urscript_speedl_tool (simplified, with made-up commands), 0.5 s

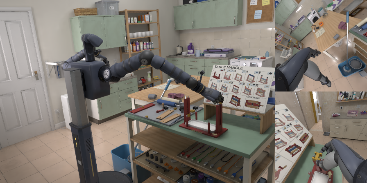R 474 466 1344, 49 74 45, 68 0 -74, 13, tips 15 27 124, 15 66 125, 6 45 63, -10 43 56, -22 42 51. L -359 312 2193, -1 100 1, -72 0 -70, 96, tips 15 12 123, 21 -106 124, 4 -106 125, -13 -107 122, -28 -104 102. Base. Camera 701, -2 26 97, 100 8 0

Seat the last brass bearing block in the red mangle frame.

right: speedl(in_tool([-0.005, -0.002, 0.001, 0.00, 0.02, 0.00]), a=5)
right: rq_move(254)
right: set_thumb([0.000, 0.000, 0.000])
right: set_index([0.000, 0.000, 0.000])
right: set_middle([0.000, 0.000, 0.000])
right: set_ring([0.000, 0.000, 0.000])
right: set_little([0.000, 0.000, 0.000])
left: speedl(in_tool([0.000, 0.000, 0.000, 0.00, 0.00, 0.00]), a=5)
left: rq_move(0)
left: set_thumb([0.000, 0.000, 0.000])
left: set_index([0.000, 0.000, 0.000])
left: set_middle([0.000, 0.000, 0.000])
left: set_ring([0.000, 0.000, 0.000])
left: set_little([0.000, 0.000, 0.000])
set_base([0.000, 0.000, 0.000])
